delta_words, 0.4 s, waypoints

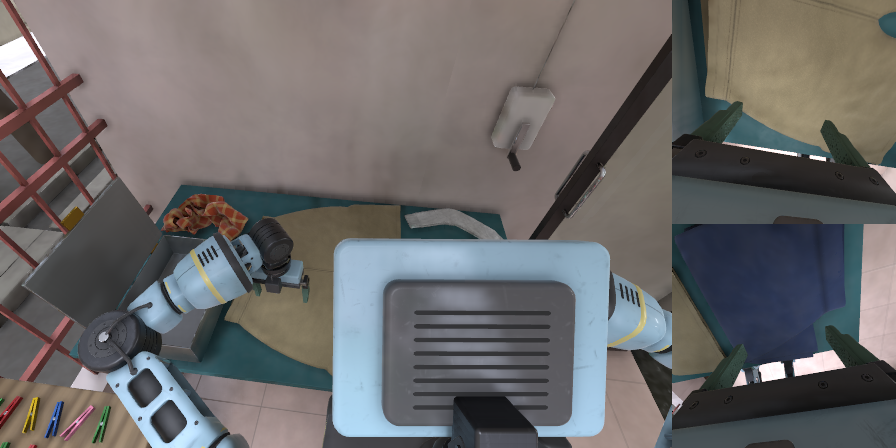R 373 713 328, 0 100 0, 99 0 -14, 110. L -122 729 429, 0 100 0, 99 0 -14, 110. Base. Camera 1569, 1 74 68, 100 -2 0

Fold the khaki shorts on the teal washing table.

R right 0 L right 0 B509505500
